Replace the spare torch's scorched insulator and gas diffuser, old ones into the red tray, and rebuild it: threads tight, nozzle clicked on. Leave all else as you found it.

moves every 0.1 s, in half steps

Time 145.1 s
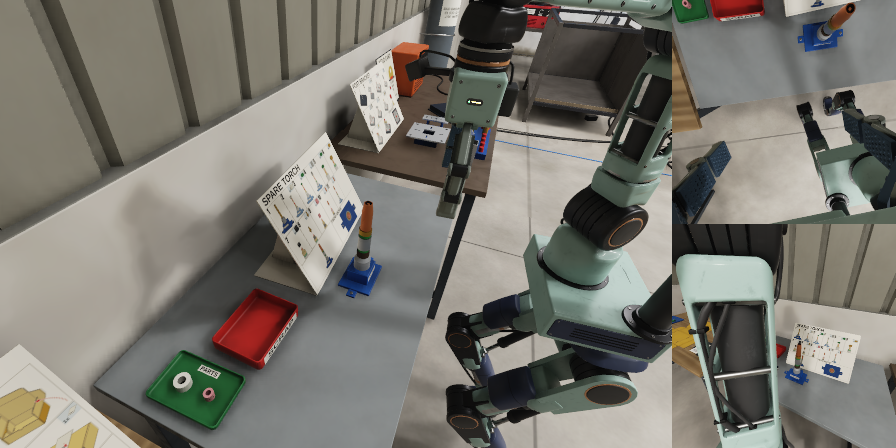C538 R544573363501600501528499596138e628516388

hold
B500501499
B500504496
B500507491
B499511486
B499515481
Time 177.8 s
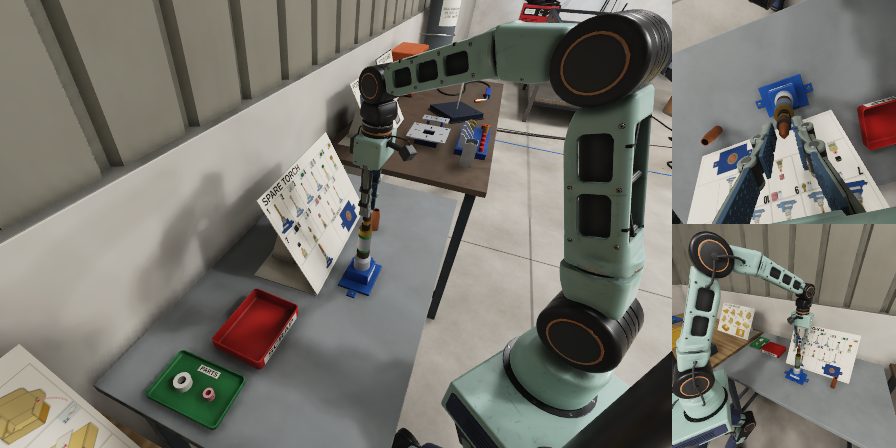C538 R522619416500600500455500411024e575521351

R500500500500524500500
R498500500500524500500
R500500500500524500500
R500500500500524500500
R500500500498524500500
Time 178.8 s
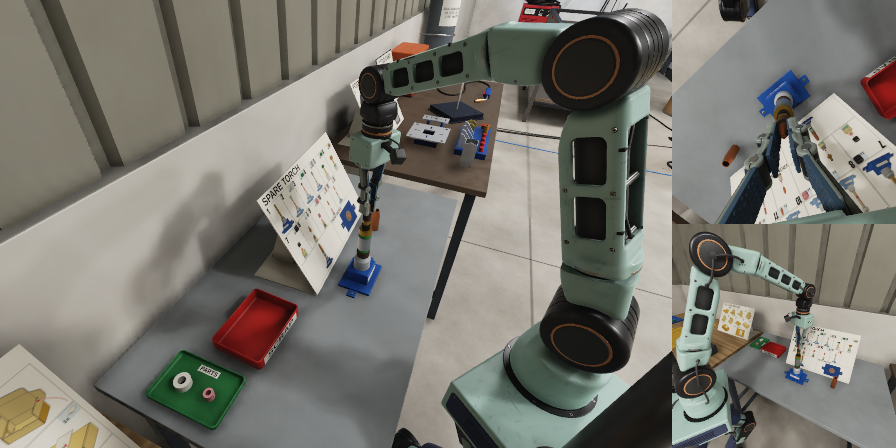C538 R522619416500600500427500431012e572521349

hold
R500498500500498500500
R500498500500462500500
R500498500500416500500
R500498500500392502500
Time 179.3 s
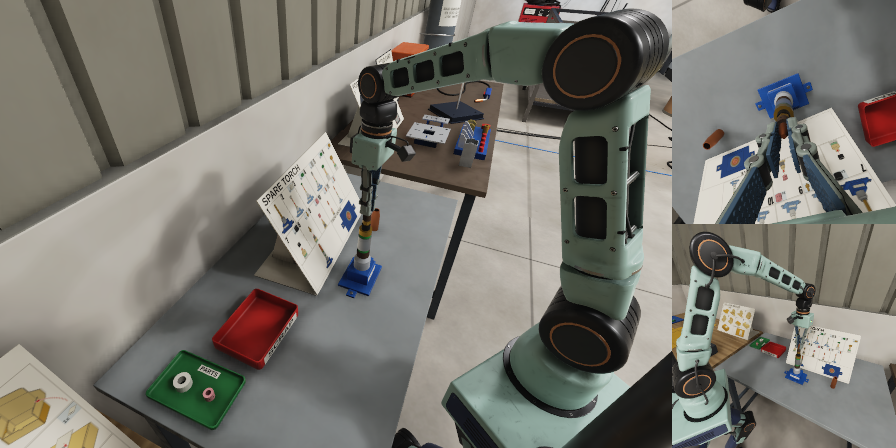C538 R522619416501600500460500408011e573521350

R500498500500384502500
R500498500502384500500
R500498500502386500500
R500498500500386500500
R500498500500386500500
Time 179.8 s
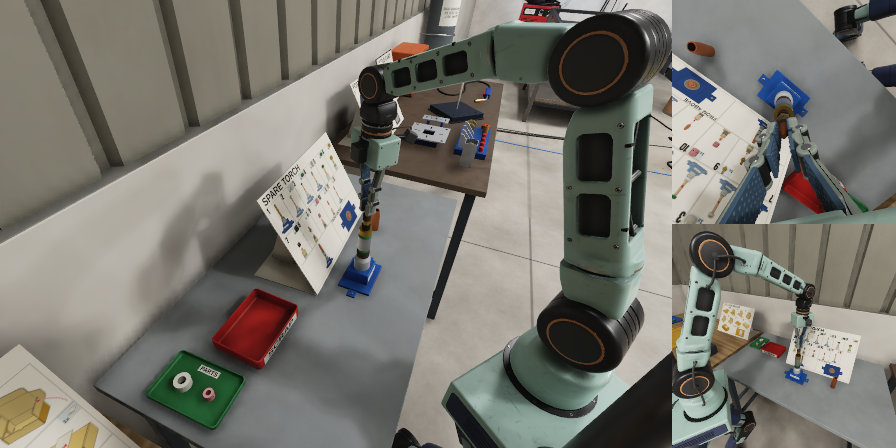C538 R522619416501600499562499421011e575521351

R500498502502384502500
R500498502502382502500
R498498502502386500500
R498498502502384500500
R498498502500384500500
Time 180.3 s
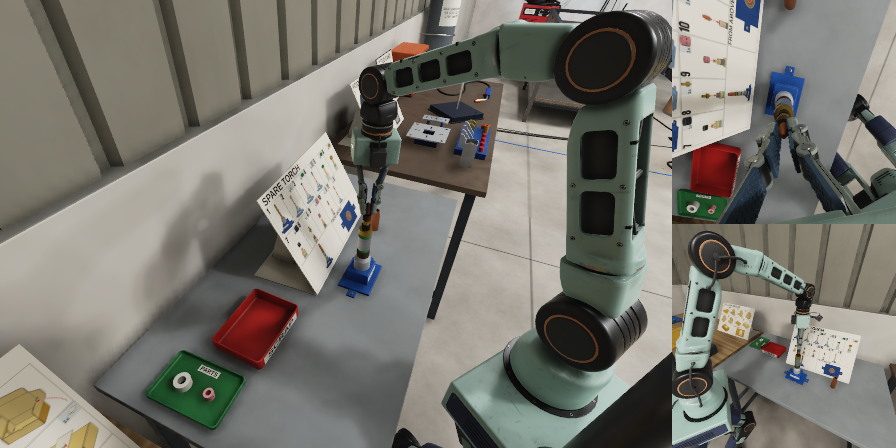C538 R522619416500600499598500518011e577521353

R498498502500386500500
R498498502502386502500
R498498502502384502500
R498498502502386500500
R498498502500386500500
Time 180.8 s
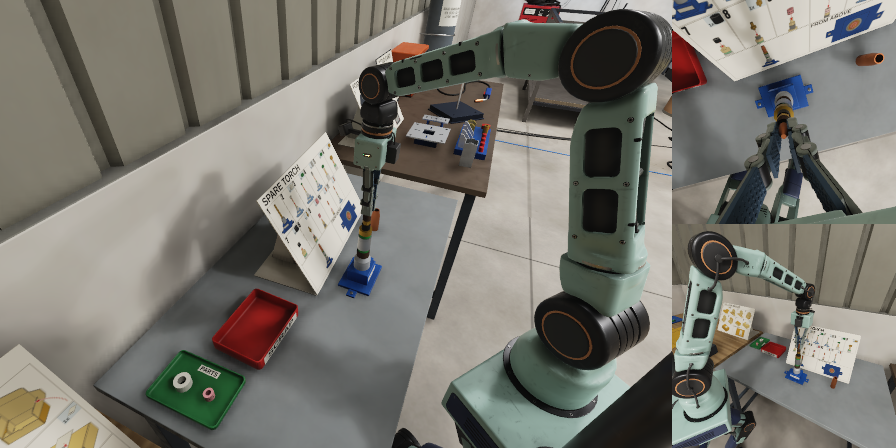C538 R522619416501600500532500595011e579521355

R496498502500384500500
R496498500502384502500
R496498500502384502500
R496498500500384500500
R498498500500386500500
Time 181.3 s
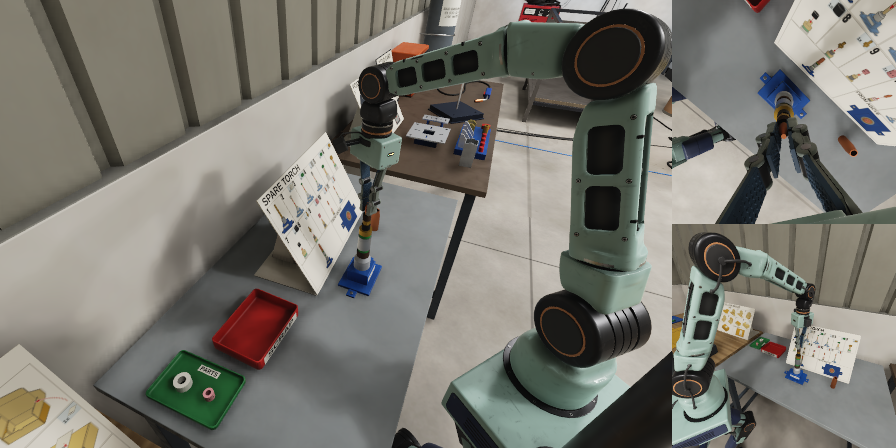C538 R522619416501600499431501572011e581522357

R498498500500386502500
R498498500500386500500
R498498498500384500500
R498498498500384502500
R500498498500388502500
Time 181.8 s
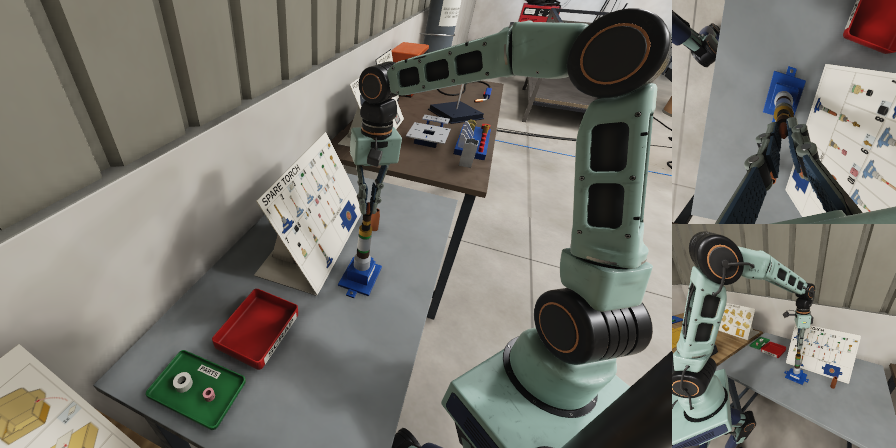C538 R522619416500600500403500474011e584522360

R500498498500410500500
R500498500500440500500
R500500500500456500500
R500502500500460500500e517506517
R502502498500460498500e540518546
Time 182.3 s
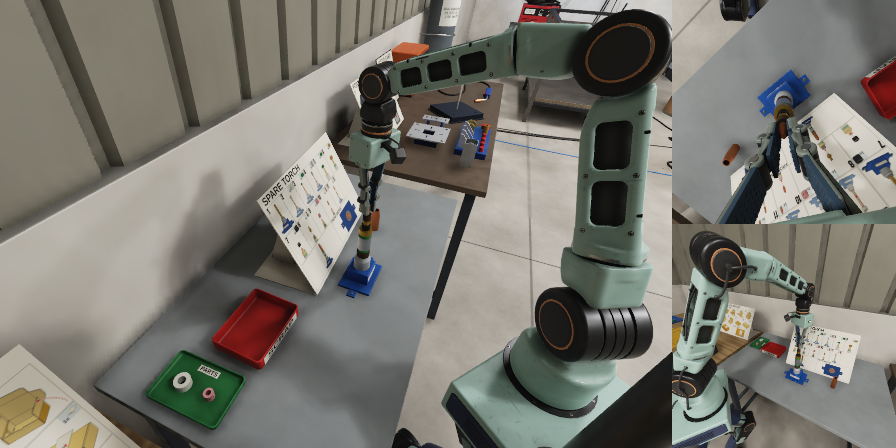C538 R522619416501600500430500428011e587523363

R502500500500464500500e553530564
R500496500498480502500e540524546
R500494500
R500498500500500500500e506504508
R500500500
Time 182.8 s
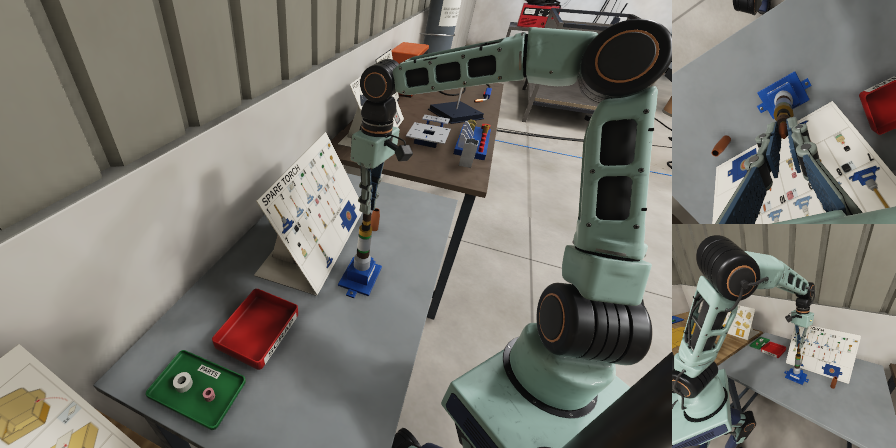C538 R522618416500600500440500420011e595528372

hold
hold
R500482500500516500500e504502504
R502464506500538500500e506498498
R513460523500562500500e498494492
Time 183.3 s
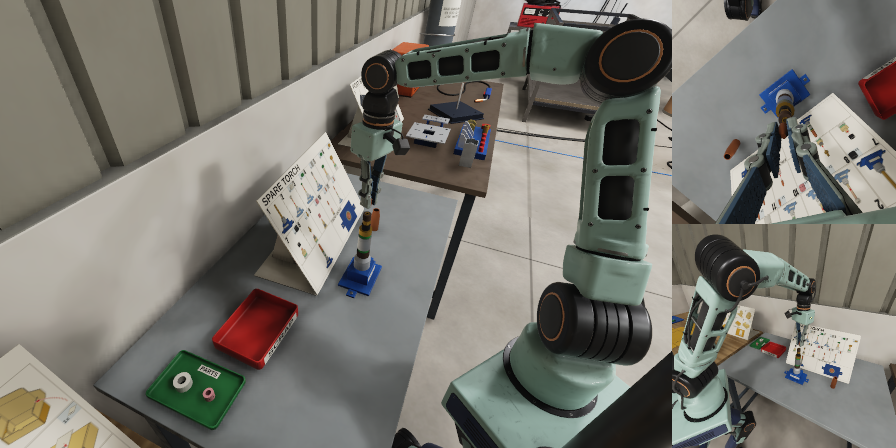C538 R523613417500600500426500433011e596528372

R524470541500578500500
R535486565500586500500
R541498582500590500500
R546512590500588500500
R546520590500588500500
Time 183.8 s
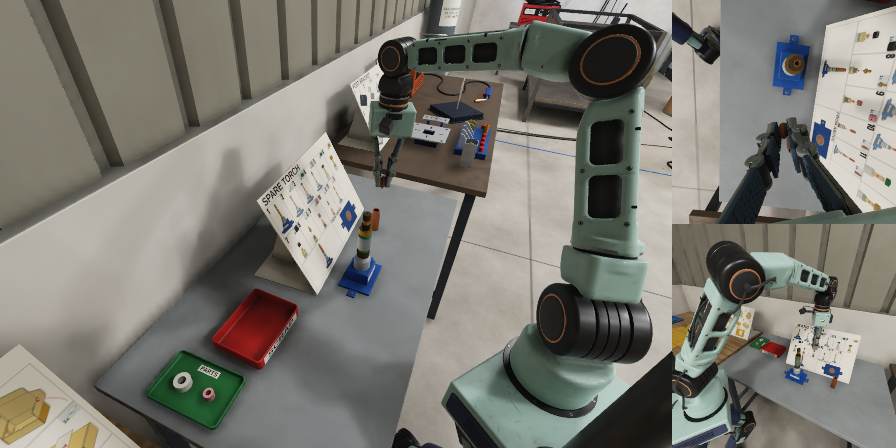C538 R533612437500600499400500508011e595529375

R544530586502588500500
R544540584502590500500
R539554574502588500500
R535566567502588500500
R528580557502588500500
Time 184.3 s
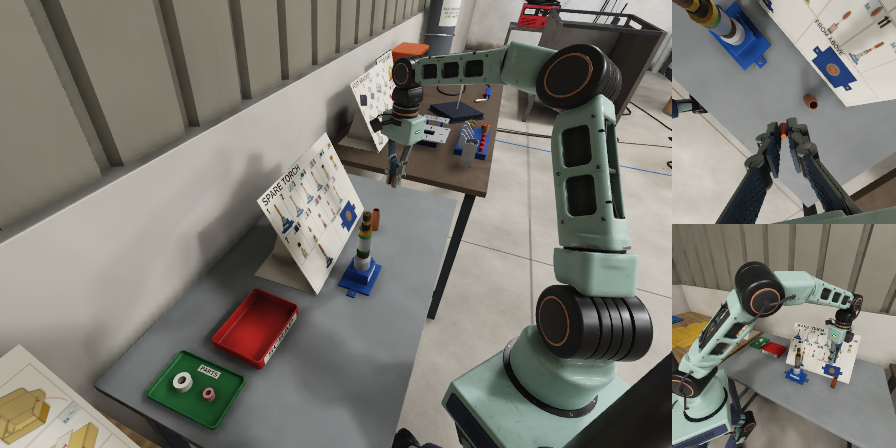C538 R544626457500600499440501580011e592537385

R524588549502588500500
R517596535502590500500
R511598524502588500500
R507602514500590500500
R502602508500588500500
